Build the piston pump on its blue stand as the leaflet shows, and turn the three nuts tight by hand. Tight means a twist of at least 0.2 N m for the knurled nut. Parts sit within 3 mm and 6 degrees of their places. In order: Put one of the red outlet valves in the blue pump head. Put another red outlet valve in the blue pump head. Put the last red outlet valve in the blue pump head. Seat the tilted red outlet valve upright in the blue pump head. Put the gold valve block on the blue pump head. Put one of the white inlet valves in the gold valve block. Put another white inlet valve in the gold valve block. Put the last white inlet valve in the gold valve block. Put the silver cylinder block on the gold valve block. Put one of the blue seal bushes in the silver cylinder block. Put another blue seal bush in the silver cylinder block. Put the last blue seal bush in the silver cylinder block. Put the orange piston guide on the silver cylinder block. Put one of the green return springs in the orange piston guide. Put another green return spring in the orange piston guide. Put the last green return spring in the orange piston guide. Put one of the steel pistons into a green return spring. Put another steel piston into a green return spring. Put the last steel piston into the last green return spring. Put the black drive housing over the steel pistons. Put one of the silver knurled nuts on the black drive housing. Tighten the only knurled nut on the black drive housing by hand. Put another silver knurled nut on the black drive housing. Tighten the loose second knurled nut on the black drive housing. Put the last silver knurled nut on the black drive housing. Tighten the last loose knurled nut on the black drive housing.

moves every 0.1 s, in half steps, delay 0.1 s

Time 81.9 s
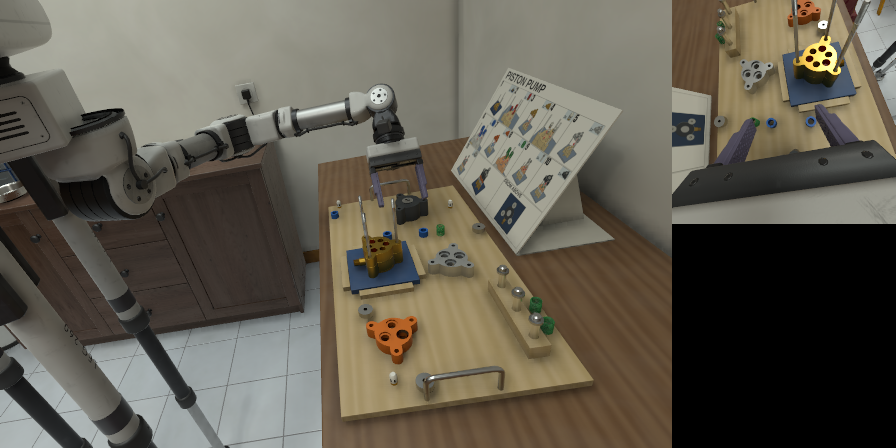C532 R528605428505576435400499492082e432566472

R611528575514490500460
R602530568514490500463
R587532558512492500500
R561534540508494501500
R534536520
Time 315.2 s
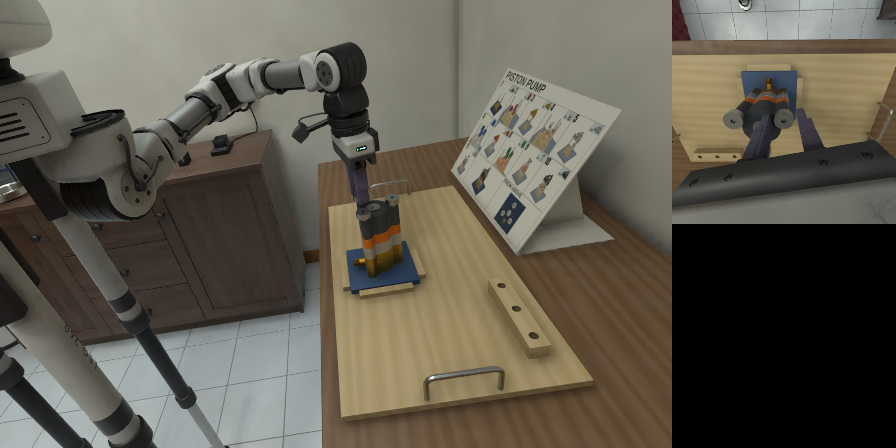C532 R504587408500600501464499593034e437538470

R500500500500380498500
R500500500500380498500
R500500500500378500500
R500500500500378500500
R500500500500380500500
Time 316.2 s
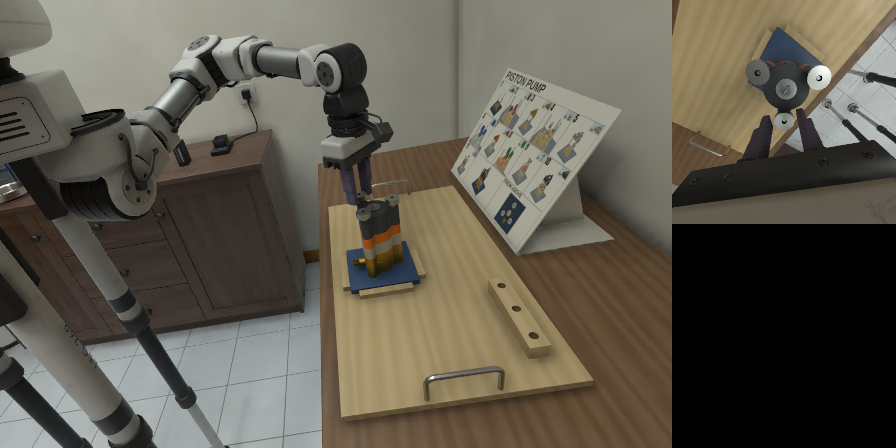C532 R504587408500600501445500417034e434524467

R500500500500380498500e500506502
R500500500500378500500e500500500
R500500500500380500500e500500500
R500500500500380500500e502506502
R500500500500378500500
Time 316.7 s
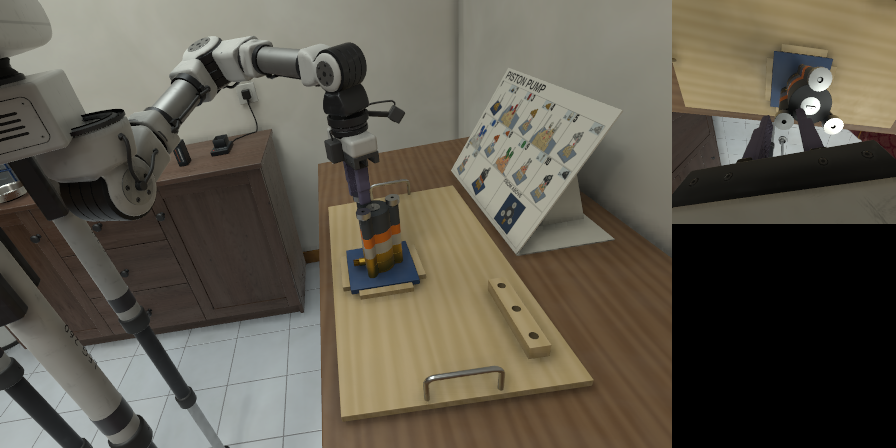C532 R504587408500600501547501412034e434525467

R500500500500378500500e500500500
R500500500502380500500e500500500
R500500500500380500500e498494498
R500500500500384500466e500500500
R500500500500402498500e500506502
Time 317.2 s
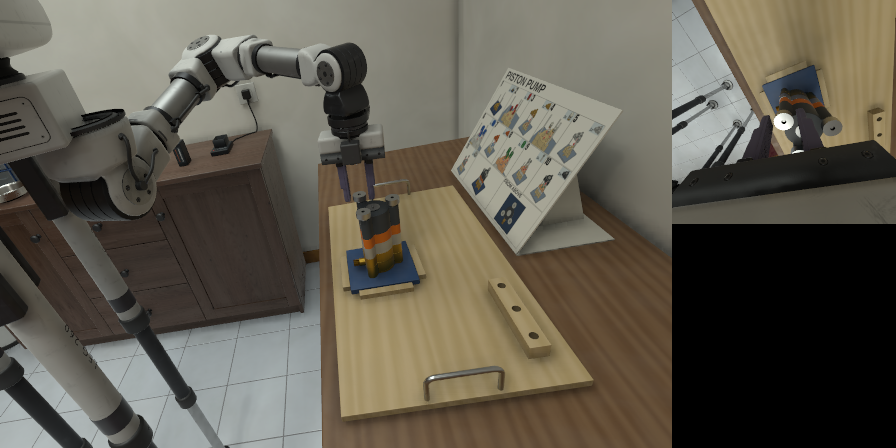C532 R504587408500600500600500501034e434524467

R500500500500428500500
R500500500500462500500
R500500500500486500500
hold
hold
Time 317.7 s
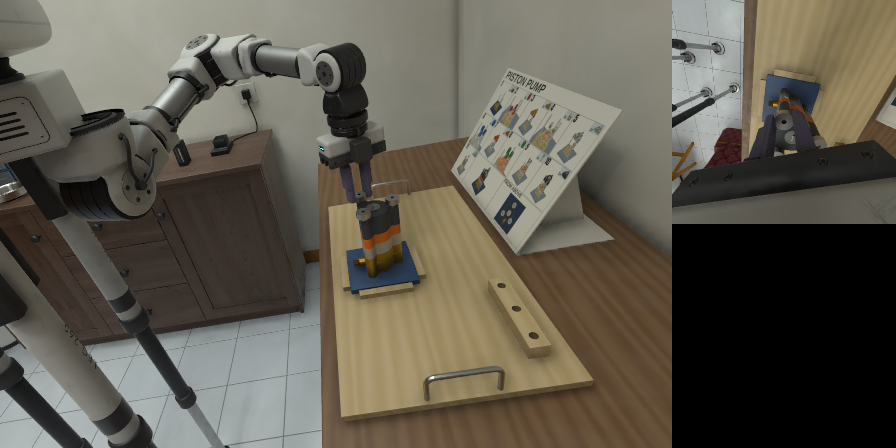C532 R503587408500600500590500544023e434523467

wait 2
R500500500500528500500
R500500500500556500500
R500500500500584500500
R500500500500600500500
R500500500500608500500
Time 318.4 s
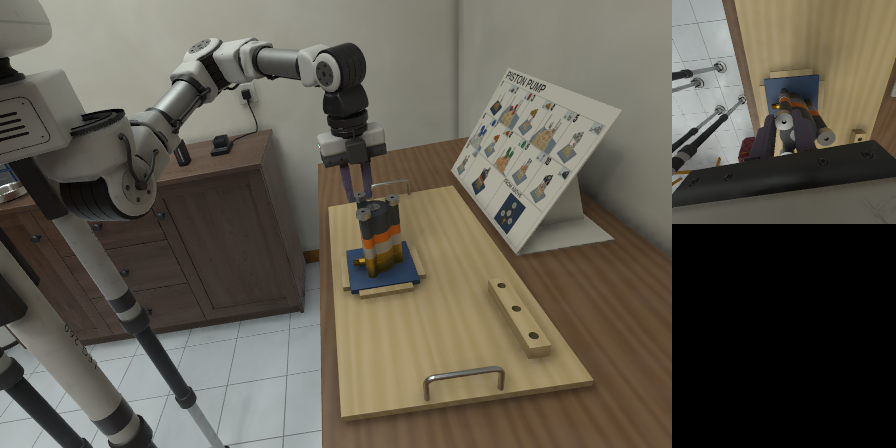C532 R503587408500600500600500510023e434526468

R500500500500610500500
R500500500500610500500e507536507
R500500500500610500500
R500500500500610500500
R500500500500610500500
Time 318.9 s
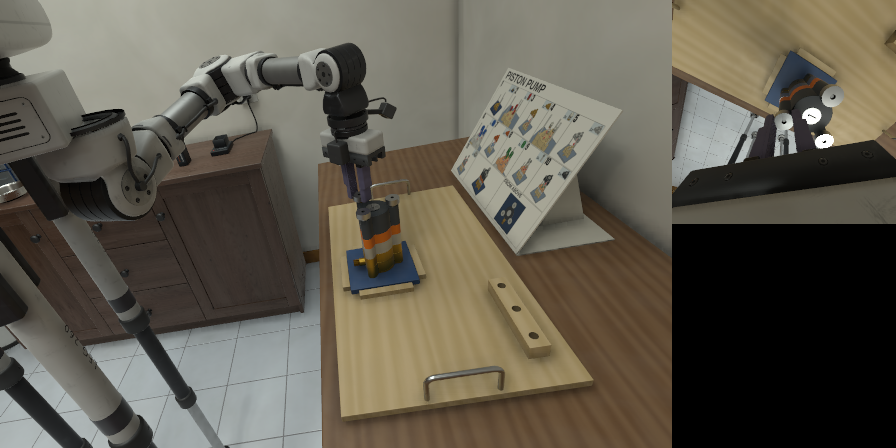C532 R504587408500600500563500423023e436535469

R500500500500610500500
R500500500500610500500
R500500500500610500500
R500500500500610500500
R500500500500610500500e500500500
